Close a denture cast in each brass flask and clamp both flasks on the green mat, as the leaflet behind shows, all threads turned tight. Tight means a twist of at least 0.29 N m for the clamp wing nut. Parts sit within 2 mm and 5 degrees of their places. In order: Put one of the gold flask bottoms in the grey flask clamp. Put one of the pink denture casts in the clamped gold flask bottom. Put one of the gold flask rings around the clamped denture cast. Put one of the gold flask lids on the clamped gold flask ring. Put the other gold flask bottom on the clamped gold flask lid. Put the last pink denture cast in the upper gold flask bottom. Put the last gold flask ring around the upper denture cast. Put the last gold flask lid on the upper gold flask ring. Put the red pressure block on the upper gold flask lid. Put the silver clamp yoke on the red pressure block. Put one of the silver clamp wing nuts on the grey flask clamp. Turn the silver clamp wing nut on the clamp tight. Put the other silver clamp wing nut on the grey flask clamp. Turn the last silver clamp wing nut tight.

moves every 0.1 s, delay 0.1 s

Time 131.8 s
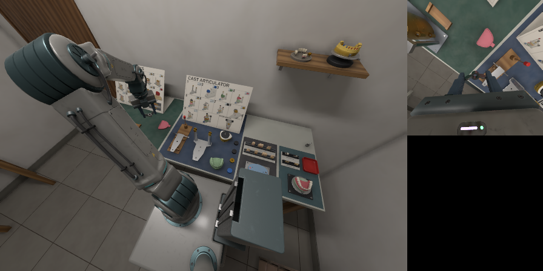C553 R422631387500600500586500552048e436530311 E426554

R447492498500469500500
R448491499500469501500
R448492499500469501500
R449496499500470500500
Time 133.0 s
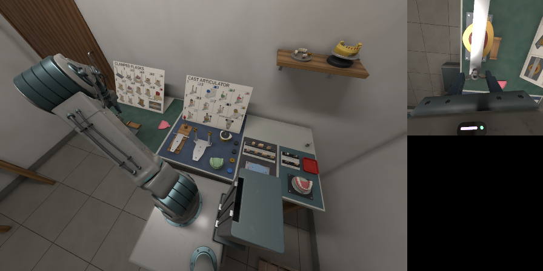C553 R379633386500600500515500599048e423541317 E426554

hold
hold
R499501500e496501497
R499503500e495502498
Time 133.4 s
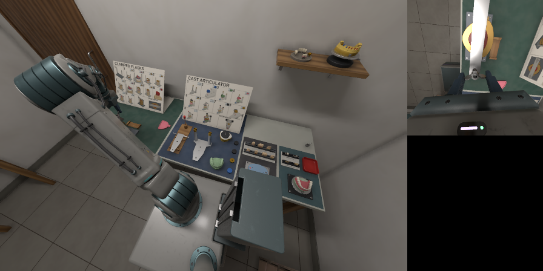C553 R379633386500600500515500599048e423541317 E426554

R498503500e497502500
R499503500e499502500
R499502500e499502500
R499503500e499501500
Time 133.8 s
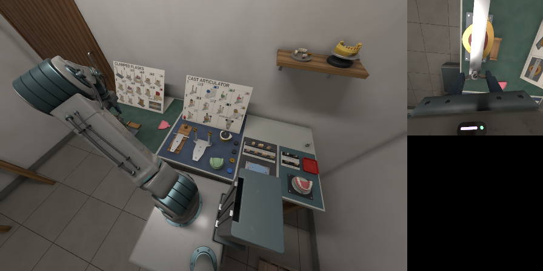C553 R379634386500600500515500599048e421542316 E426554

R499504501e499501501
R500505501
R500506501
R500504501
